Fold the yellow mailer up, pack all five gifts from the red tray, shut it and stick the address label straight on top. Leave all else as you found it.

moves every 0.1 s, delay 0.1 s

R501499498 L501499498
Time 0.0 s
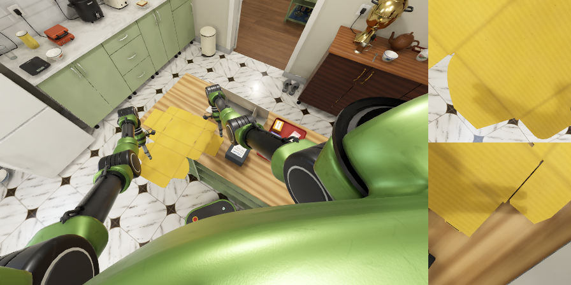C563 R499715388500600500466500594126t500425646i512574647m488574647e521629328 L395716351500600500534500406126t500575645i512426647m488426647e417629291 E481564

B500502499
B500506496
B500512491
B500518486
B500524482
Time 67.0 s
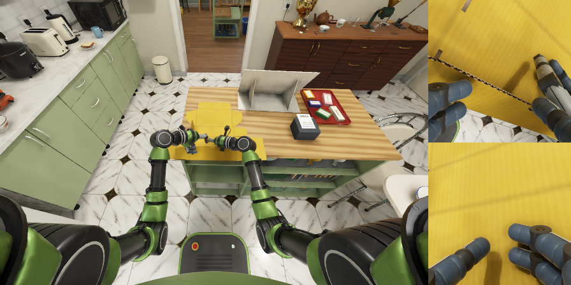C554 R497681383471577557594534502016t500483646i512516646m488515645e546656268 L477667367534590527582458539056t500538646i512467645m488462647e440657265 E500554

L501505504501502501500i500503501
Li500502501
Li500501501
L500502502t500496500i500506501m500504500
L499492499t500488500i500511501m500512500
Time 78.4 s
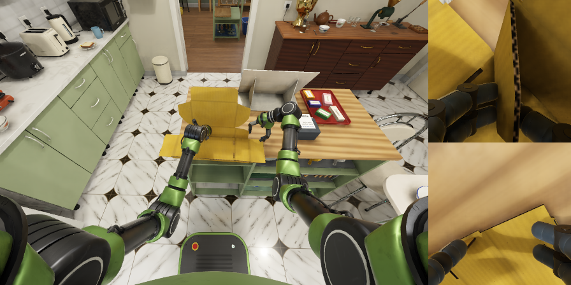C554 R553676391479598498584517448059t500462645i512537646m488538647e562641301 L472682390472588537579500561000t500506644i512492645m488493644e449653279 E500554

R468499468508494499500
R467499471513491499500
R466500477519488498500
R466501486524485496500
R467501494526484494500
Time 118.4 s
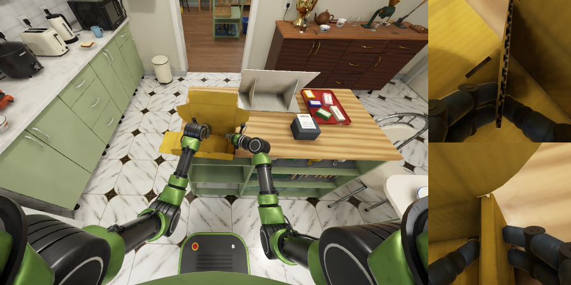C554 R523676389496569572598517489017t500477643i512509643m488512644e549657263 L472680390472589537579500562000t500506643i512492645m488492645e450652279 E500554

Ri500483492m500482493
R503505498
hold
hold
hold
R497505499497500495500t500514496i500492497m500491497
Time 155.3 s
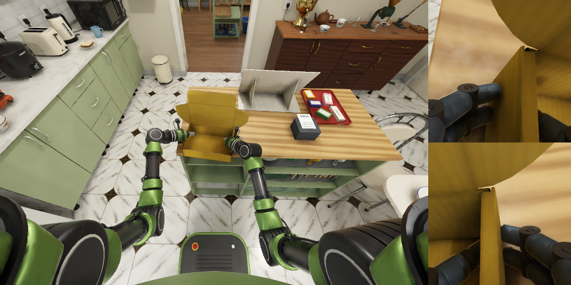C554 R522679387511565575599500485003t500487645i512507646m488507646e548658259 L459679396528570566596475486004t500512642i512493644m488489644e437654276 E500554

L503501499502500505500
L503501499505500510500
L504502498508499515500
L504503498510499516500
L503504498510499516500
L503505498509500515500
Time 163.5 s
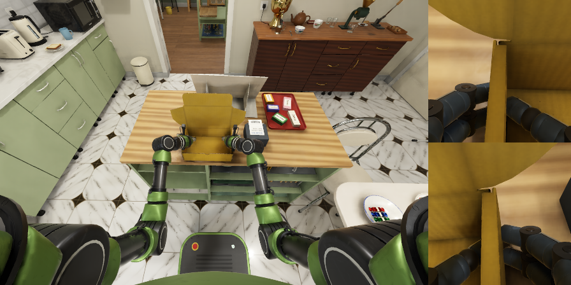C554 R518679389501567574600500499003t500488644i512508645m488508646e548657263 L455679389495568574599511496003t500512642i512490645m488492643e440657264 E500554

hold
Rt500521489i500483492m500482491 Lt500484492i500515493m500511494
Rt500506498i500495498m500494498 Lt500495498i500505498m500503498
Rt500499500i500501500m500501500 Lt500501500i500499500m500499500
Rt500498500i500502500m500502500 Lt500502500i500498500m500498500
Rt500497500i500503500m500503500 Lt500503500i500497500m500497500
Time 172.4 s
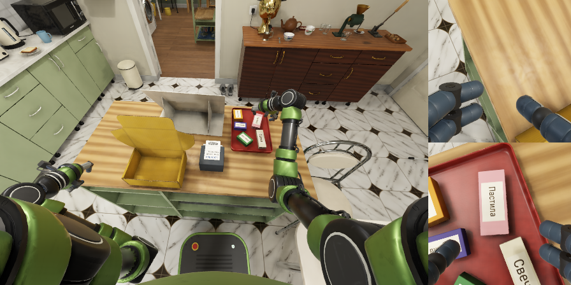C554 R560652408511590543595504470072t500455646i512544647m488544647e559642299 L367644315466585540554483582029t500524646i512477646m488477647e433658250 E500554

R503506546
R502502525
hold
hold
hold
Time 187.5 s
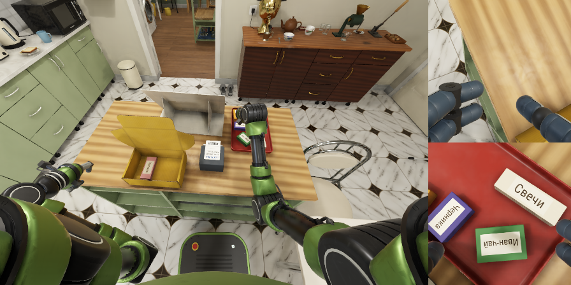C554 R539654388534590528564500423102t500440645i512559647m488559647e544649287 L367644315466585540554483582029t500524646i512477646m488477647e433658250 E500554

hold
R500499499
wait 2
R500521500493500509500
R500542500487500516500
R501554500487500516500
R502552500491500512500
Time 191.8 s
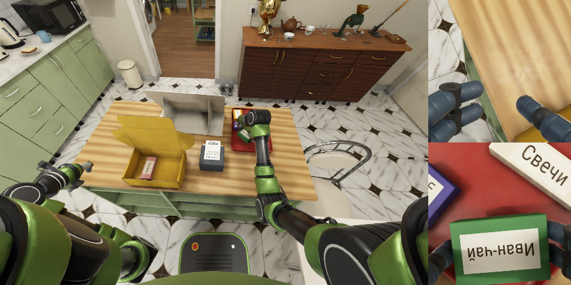C554 R538669388517597515564500423074t500455645i512546647m488546647e547650286 L367644315466585540554483582029t500524646i512477646m488477647e433658250 E500554

R478455477500496500500
R468468467500493500500
R462483460500491500500
R456493454499488500500
R452498448499484500500
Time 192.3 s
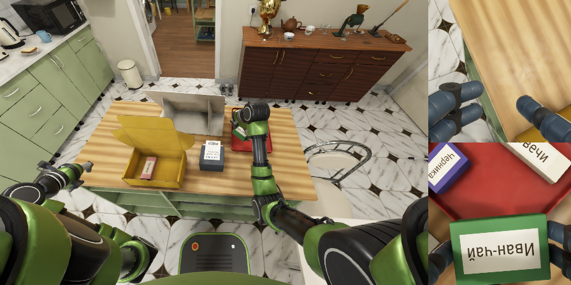C554 R528655378516597517570500429074t500455645i512546647m488546647e544649287 L367644315466585540554483582029t500524646i512477646m488477647e433658250 E500554

R447499443499481500500
R444499440499479501500
R442499438499478501500
R442500438500477501500
R443500440500477500500
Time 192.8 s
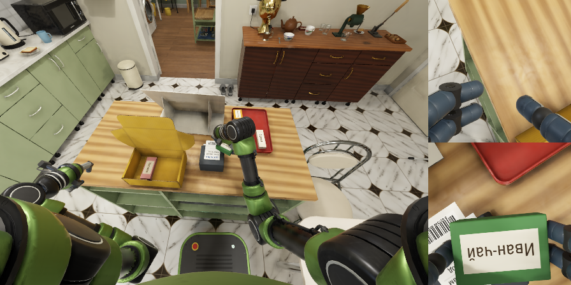C554 R506655355511597520586500450074t500455645i512546647m488546647e540654274 L367644315466585540554483582029t500524646i512477646m488477647e433658250 E500554

R446500444500479500500
R450500450499481500500
R454500457499484501500
R455499468499487501500
R455499479499489501500
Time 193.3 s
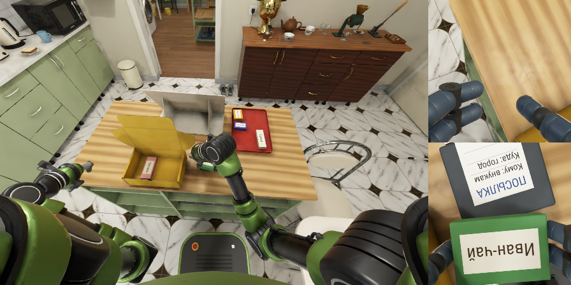C554 R485655335506597522597500475074t500455645i512546647m488546647e538656265 L367644315466585540554483582029t500524646i512477646m488477647e433658250 E500554

R451500491499491501500
R446500502500492501500
R440500510500493500500
R437499516500493500500
R437498519500494501500
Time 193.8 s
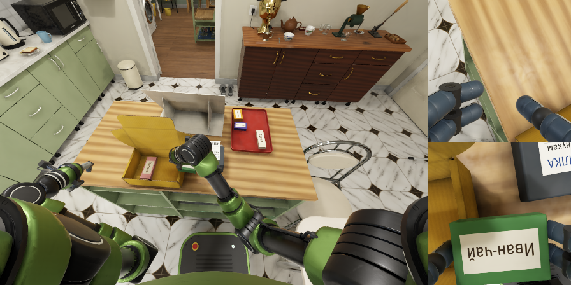C554 R466655333504597522599500486074t500455645i512546647m488546647e529653269 L367644315466585540554483582029t500524646i512477646m488477647e433658250 E500554

R439499519500495501500
R443506516500496501500
R450515513501496501500
R465531508
R481545504
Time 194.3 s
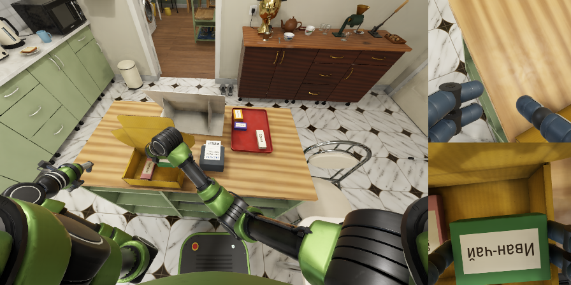C554 R440658340502598522600499493074t500455645i512546647m488546647e515646277 L368644315466585540554483582029t500524646i512477646m488477647e433658250 E500554

R493554501
R499556500
R501546499
R502534499
R502519499
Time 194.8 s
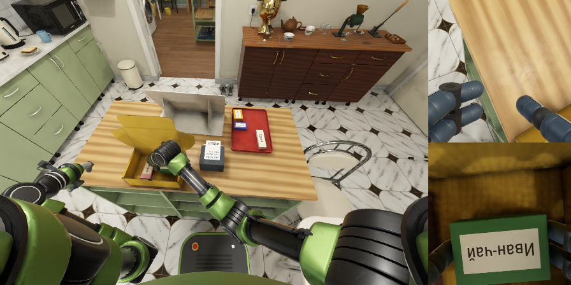C554 R436678341502597523600500494074t500455645i512546647m488546647e516648275 L368644315466585540554483582029t500524646i512477646m488477647e433658250 E500554

hold
hold
R501500499
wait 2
Rt500507500i500494500m500495500
Rt500499500i500499500m500499500
Rt500498500i500501500m500501500
Rt500498500i500503500m500503500
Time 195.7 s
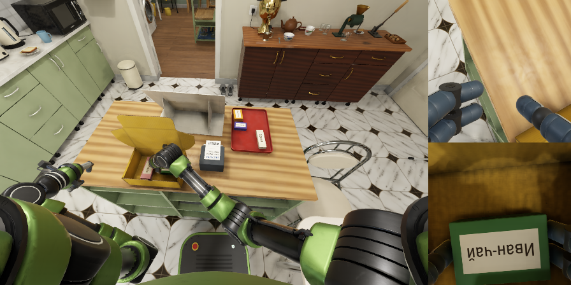C554 R436681341501597523600500494077t500453645i512547646m488547646e518648274 L368644315466585540554483582029t500524646i512477646m488477647e433658250 E500554

Rt500497500i500504500m500504500
Rt500492500i500508500m500508500
Rt500492500i500506500m500506500
hold
Rt500498500m500501500
hold
R501490499
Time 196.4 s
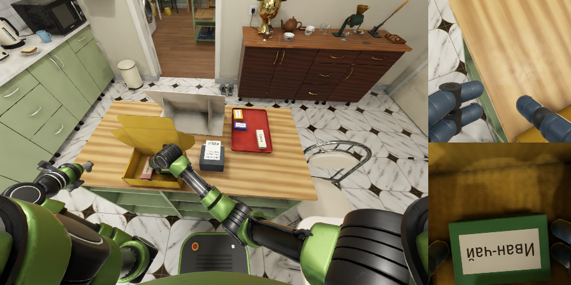C554 R436682341501597523600500494093t500444645i512554647m488554647e518648274 L368644315466585540554483582029t500524646i512477646m488477647e433658250 E500554

R501474499
R501455499
R501439499
R512436497
R530444493
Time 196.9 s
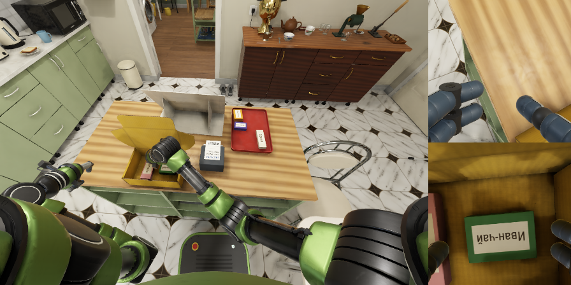C554 R436667341501597523600500494093t500444645i512554647m488554647e516647276 L368644315466585540554483582029t500524646i512477646m488477647e433658250 E500554

R550460487
R565476482501500500500
R575489479
R580496478502500499500
R579498481502499499500
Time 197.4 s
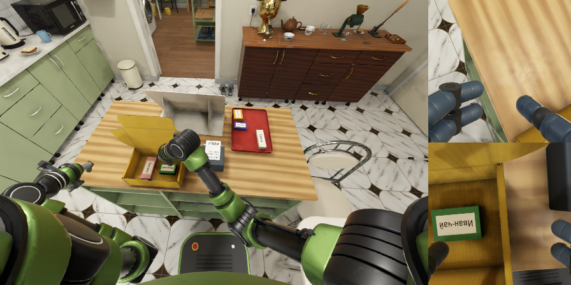C554 R458654336500597524600501494093t500444645i512554647m488554647e523650273 L368644315467585540554483582029t500524646i512477646m488477647e433658250 E500554

R576499488502499499500
R570500497502499499500
R565500507503500499500
R561500515503500499500
R559500520503500499500
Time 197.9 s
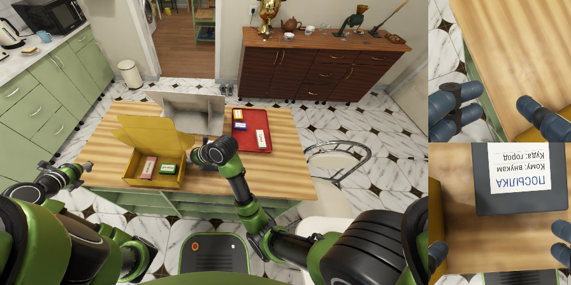C554 R486654334500596528600501495093t500444645i512554647m488554647e539656264 L367644315467585540554483582029t500524646i512477646m488477647e433658250 E500554

R559500524503500499500
R560500527503500499500
R561500531504499499500
R562500534504499499500
R563500537504499499500
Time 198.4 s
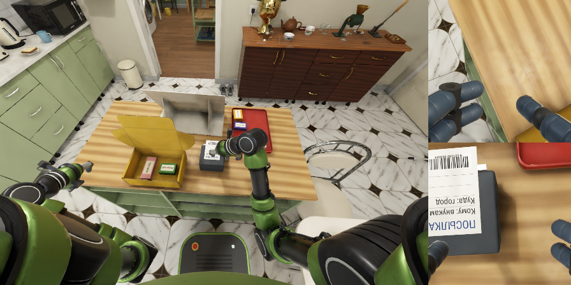C554 R507654344500595531600501496093t500444645i512554647m488554647e545657263 L367644315467585540554483582029t500524646i512477646m488477647e433658250 E500554

R564500540504500499500
R564500544504500499500
R565499548505499499500
R565499551505499499500
R566499555505499499500
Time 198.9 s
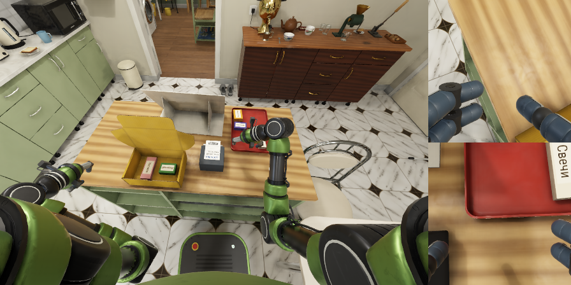C554 R535654363500593537600500498093t500444645i512554647m488554647e550655272 L367644315466585540554483582029t500524646i512477646m488477647e433658250 E500554

R566499558505499500500
R567499562506499500500
R556499553
R537499534
R517499516502501499500
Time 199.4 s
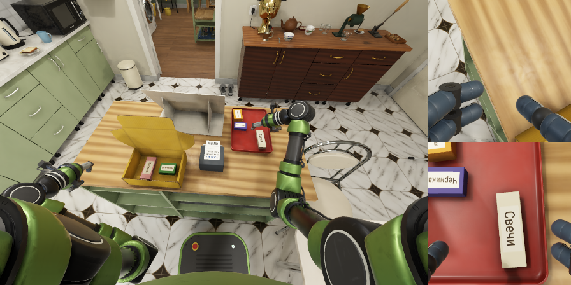C554 R560654386499590543600501499093t500444645i512554647m488554647e560648288 L367644315466585540554483582029t500524646i512477646m488477647e432658250 E500554

hold
hold
hold
hold
R499521500498500500500t500509500i500491500m500492500
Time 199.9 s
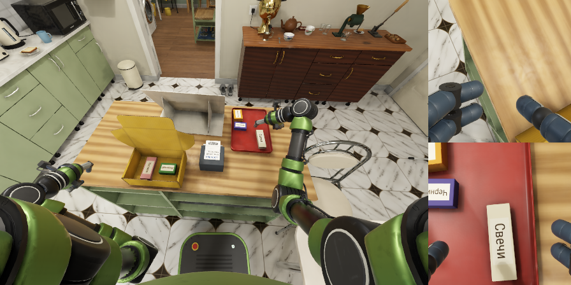C554 R563654389501590544600500498093t500444645i512554647m488554647e562646291 L367644315466585540554483582029t500524646i512477646m488477647e433658250 E500554

R499542500495500500500t500512500i500488500m500488500
R499553500t500512500i500488500m500488500
R499551499497500500500t500511500i500489500m500488500
R500543499t500504500i500497500m500497500
R500536499t500503500i500497500m500497500
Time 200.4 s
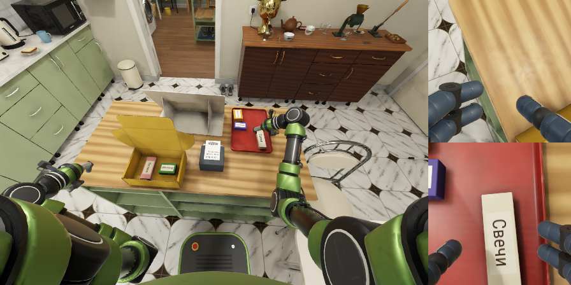C554 R562670389501592539600500499065t500458646i512541647m488541647e561648288 L367644315466585540554483582029t500524646i512477646m488477647e433658250 E500554

R500528499t500503500i500498500m500498500
R500521499500500500500t500508499i500494499m500494499
R500513499t500502500i500498500m500498500
Rt500507499i500494500m500494500
Rt500498500i500500501m500500501
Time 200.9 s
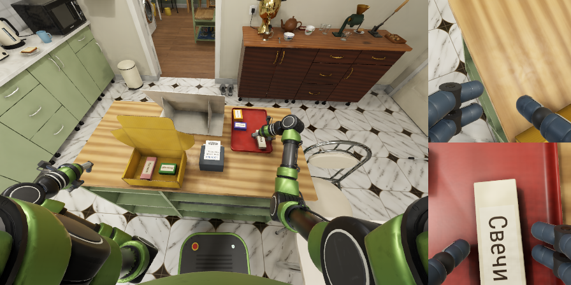C554 R562680389500592539600500499056t500464645i512537646m488537646e560650286 L367644315466585540554483582029t500524646i512477646m488477647e433658250 E500554

hold
Ri500502500m500502500
hold
Rt500504501i500495500m500495500
Ri500495500m500495500
Rt500505500i500495500m500495500
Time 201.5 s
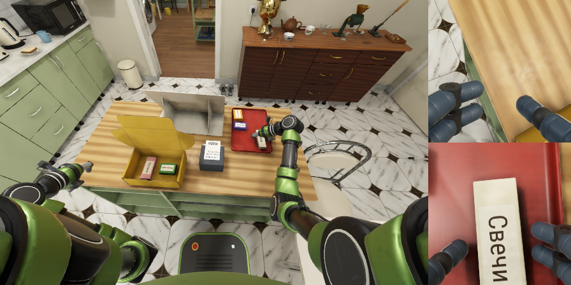C554 R562680389500592539600500499056t500463645i512536647m488536647e560650285 L367644315466585540554483582029t500524646i512477646m488477647e433658250 E500554

Rt500505500i500495500m500495500
Rt500506500i500495500m500495500
Rt500505500i500495500m500495500
Rt500505500i500495500m500495500
Rt500505500i500495500m500495500
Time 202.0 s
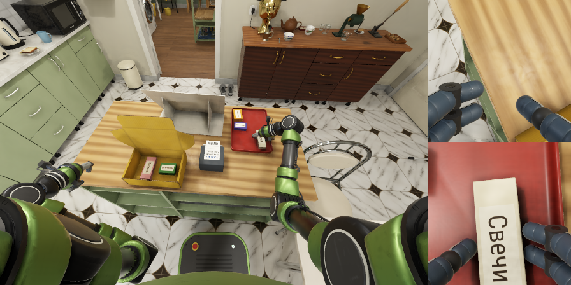C554 R562680389500592539600500499042t500470646i512529647m488529647e560650286 L367644315466585540554483582029t500524646i512477646m488477647e433658250 E500554

Rt500501500i500499500m500499500
Rt500505499i500496499m500496499
Rt500510497i500492498m500492498
Rt500514495i500489497m500489497
Ri500490497
Rt500513496i500489497m500488497
hold
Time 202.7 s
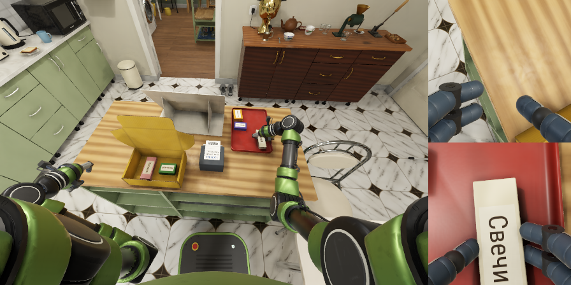C554 R562681389500592539600500499035t500474645i512526647m488526647e560650285 L367644315466585540554483582029t500524646i512477646m488477647e433658250 E500554

hold
R500480499
R499462497
R490449491
R478449483
R467460475
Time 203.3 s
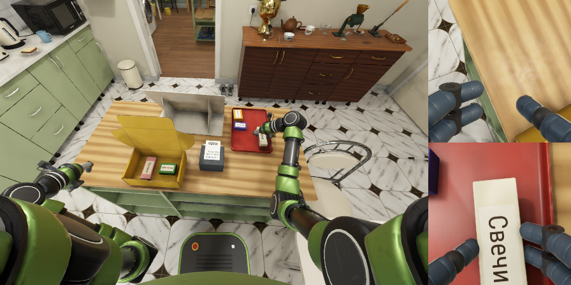C554 R562674389501592539600500498035t500474645i512526647m488526647e560649287 L367644315466585540554483582029t500524646i512477646m488477647e433658250 E500554

R459472469
R452482463
R447486459500501500500
R442489453
R439490450
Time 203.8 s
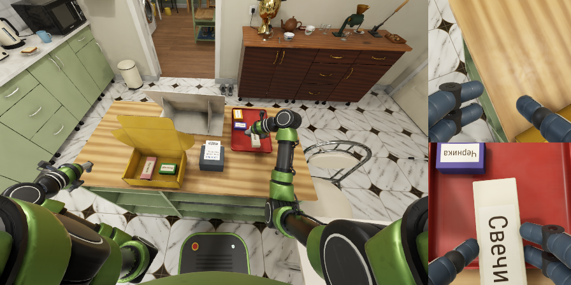C554 R547660378501592539600500498035t500474645i512526647m488526647e554652280 L367644315466585540554483582029t500524646i512477646m488477647e433658250 E500554

R435492447500501501500
R433493446
R432494445
R431494446500501501500
R432495448
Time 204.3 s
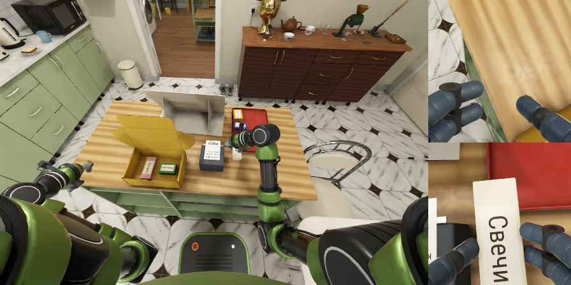C554 R522657358502592540600500497035t500474645i512526647m488526647e547657265 L367644315466585540554483582029t500524646i512477646m488477647e433658250 E500554

R433495451
R436496456
R439497461500501501500
R442498468
R445499475
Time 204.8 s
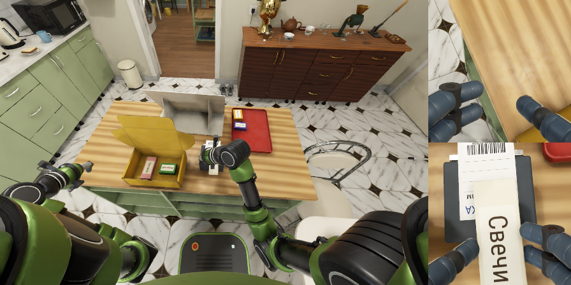C554 R492655338502592539600500495035t500474645i512526647m488526647e544658257 L367644315466585540554483582029t500524646i512477646m488477647e433658250 E500554

R445499484
R444499491
R441499497
R439499502
R437499506
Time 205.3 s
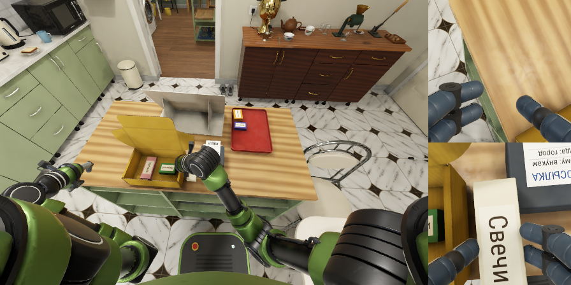C554 R471655331502592539600500494035t500474645i512526647m488526647e535656261 L367644315466585540554483582029t500524646i512477646m488477647e433658250 E500554

R436499510500500500500
R436498513
R436498515
R437498515500500501500
R438498515
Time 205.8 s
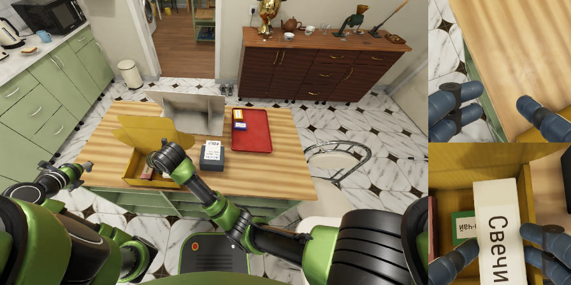C554 R443655336503592539600499494035t500474645i512526647m488526647e518650270 L367644315466585540554483582029t500524646i512477646m488477647e433658250 E500554

R442498514
R445501512
R452511510
R459524507
R473540504
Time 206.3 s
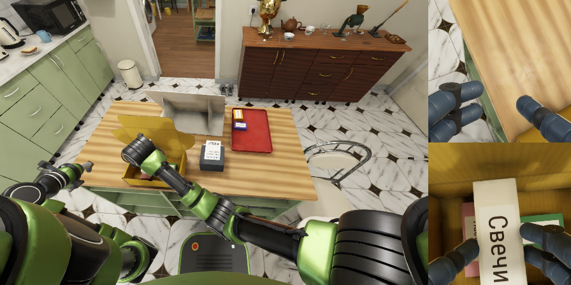C554 R421656341503592539600499494035t500474645i512526647m488526647e503640276 L368644315466585540554483582029t500524646i512477646m488477647e433658250 E500554

R487551502
R496547500
R501536500
R502521499
hold
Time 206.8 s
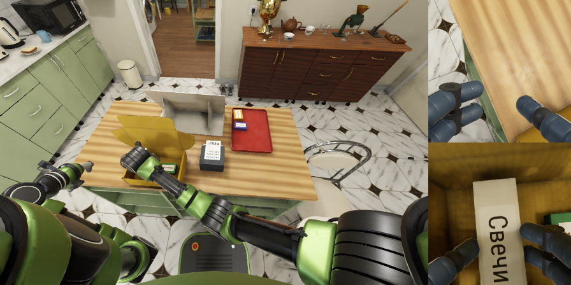C554 R412672342503592539600499494035t500474645i512526647m488526647e501639276 L368644315466585540554483582029t500524646i512477646m488477647e433658250 E500554

hold
hold
hold
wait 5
Rt500506499i500494499m500494499
Rt500501500i500499500m500499500
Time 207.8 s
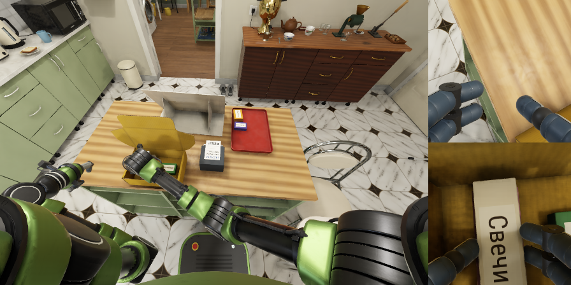C554 R412676342502592539600500494035t500474645i512526647m488526647e502640276 L368644315466585540554483582029t500524646i512477646m488477647e433658250 E500554

Rt500499500i500502500m500502500
Rt500498500i500503500m500503500
Rt500497500i500504500m500504500
Rt500492500i500508500m500508500
Rt500492500
Ri500505500m500505500
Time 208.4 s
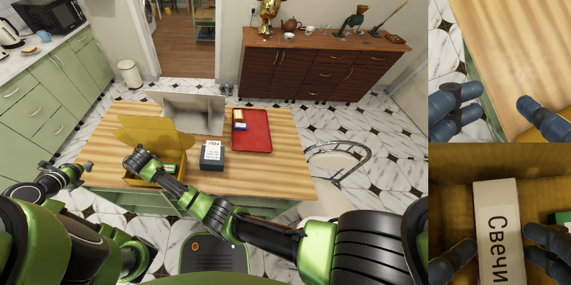C554 R412676342502592539600500494044t500470645i512531647m488531647e502640276 L368644315466585540554483582029t500524646i512477646m488477647e433658250 E500554

hold
hold
R501489499
R501472499
R507453499
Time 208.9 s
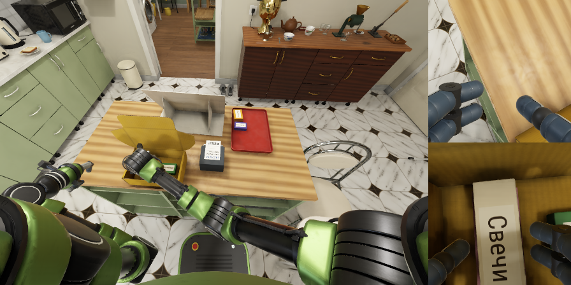C554 R412674342502592539600500494055t500464645i512535647m488535647e502639276 L368644315466585540554483582029t500524646i512477646m488477647e433658250 E500554

R516441497
R520447496
R516465497
R510483498
hold
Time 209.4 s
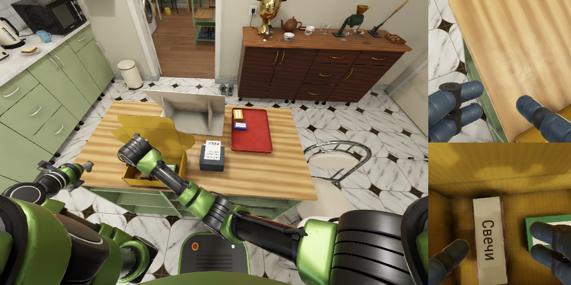C554 R417656342502592539600500494055t500464645i512535647m488535647e501639277 L368644315466585540554483582029t500524646i512477646m488477647e433658250 E500554

hold
hold
hold
R523498494t500491500i500508500m500508500
R546497488t500483500i500517500m500517500
R568497481t500480500i500520500m500520500
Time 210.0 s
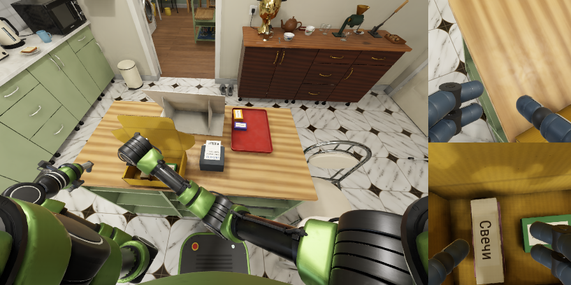C554 R419655341502592539600500494057t500463645i512536647m488536647e503639277 L368644315466586540554483582029t500524646i512477646m488477647e433658250 E500554

R580497476
R587498474500501500500m500508499
R589498474
R588498477500501499500
R585499482
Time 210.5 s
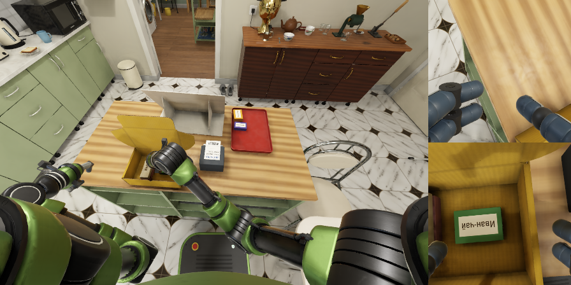C554 R446654334501592539600501494096t500443645i512556647m488556647e523652267 L368644315466585540554483582029t500524646i512477646m488477647e433658250 E500554

R578499492
R570499503501501499500
R558499516
R549500527
R544500536
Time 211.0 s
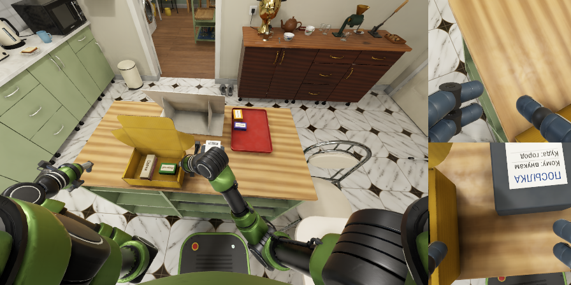C554 R479654332502592540600501493097t500443645i512556647m488557646e540657258 L367644315466585540554483582029t500524646i512477646m488477647e433658250 E500554

R542500542
R543499546501501499500
R544499548
R544499552
R545499555501501500500
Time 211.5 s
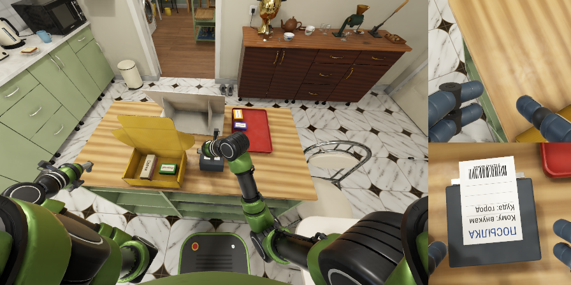C554 R496654348503591540600500493097t500443645i512556647m488557646e542657264 L367644315466585540554483582029t500524646i512477646m488477647e433658250 E500554

R546499559502501500500
R546499562
R546499565502501500500
R546499569
R545499573502502500500
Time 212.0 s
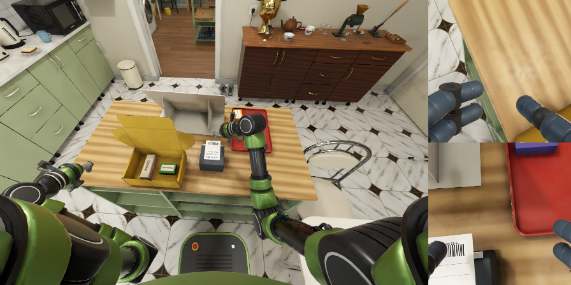C554 R514654373503591541600500492097t500443645i512556647m488557646e544653279 L367644315466585540554483582029t500524646i512477646m488477647e433658250 E500554

R545499577
R543499581502502499500
R540498581
R529498559
hold
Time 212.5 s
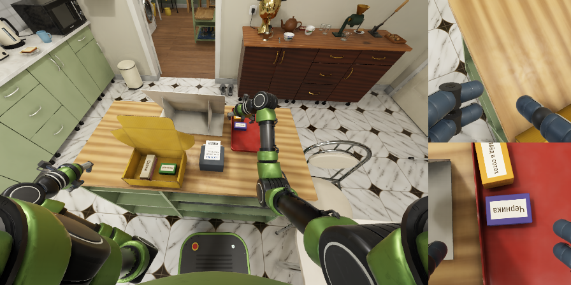C554 R531654404504590542599500490097t500443645i512556647m488557646e549641301 L367644315466585540554483582029t500524646i512477646m488477647e433658250 E500554

hold
R501498502
R500499500501500500500
hold
R501504500499500501500t500496500i500504500m500504500
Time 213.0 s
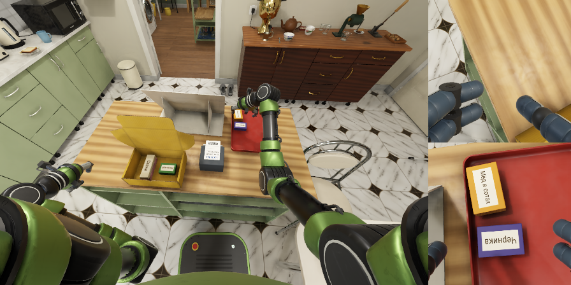C554 R535654413505590543599500489097t500443645i512556647m488557646e550637307 L367644315466585540554483582029t500524646i512477646m488477647e433658250 E500554

R507523500492500505500t500491500i500509500m500509500
R513543501485500509500t500491500
R515554501483499511500
R514553500485499509500
R509544499
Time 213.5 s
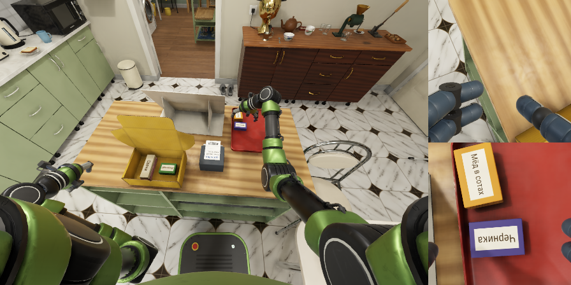C554 R538665413498595532599506489114t500434645i512564647m488565647e553634310 L367644315466585540554483582029t500524646i512477646m488477647e433658250 E500554

R504534499496500503500
R501525498
R500517498
R500512499
R501508499500500500500
